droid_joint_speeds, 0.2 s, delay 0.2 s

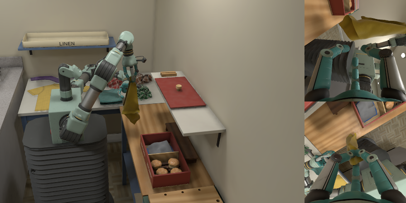R joints 150 -2 -108 64 -86 129 -16, 405 34 413, 15 -11 -98, -86 -50 -8, 0, tips 0 -6 148, 5 2 148, -6 7 149. L joints 90 73 -91 103 -34 82 -81, 396 214 205, -16 -97 -17, 47 -23 85, 34, tips 0 26 147, 22 -12 147, -22 -12 146. Torso joints 208. Base. Camera 127 -1540 1156, 22 85 -49, 97 -22 4

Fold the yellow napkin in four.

[-0.03, 0.06, 0.06, 0.08, 0.05, -0.12, 0.81, 0.76, 0.000, 0.000, 0.000, 0.000, 0.000, 0.000, 0.000, 0.000, 0.000, -0.02, 0.00, 0.00, 0.01, 0.03, -0.08, 0.03, 0.76, 0.000, 0.000, 0.000, 0.000, 0.000, 0.000, 0.000, 0.000, 0.000, 0.000, 0.000, 0.000, 0.00]
